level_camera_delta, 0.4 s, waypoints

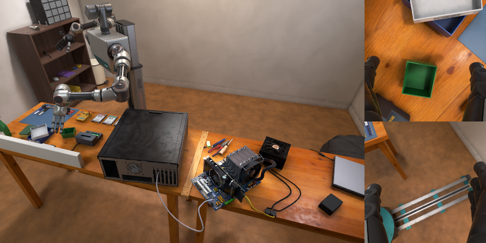R -1069 666 1965, -47 66 -58, -79 -2 61, 126, tips 0 -75 145, 23 74 147, 0 74 147, -23 74 147. L -789 849 1113, -37 92 -12, -31 1 95, 126, tips 0 76 145, 23 -101 130, 0 -74 146, -23 -101 130. Base. Camera 944, 0 60 80, 100 0 0

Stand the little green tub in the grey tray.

R500500500500500500500t500500500i500500500m500500500r500500500 L552505508501511498500t500500500i500499499m500500500r500499499
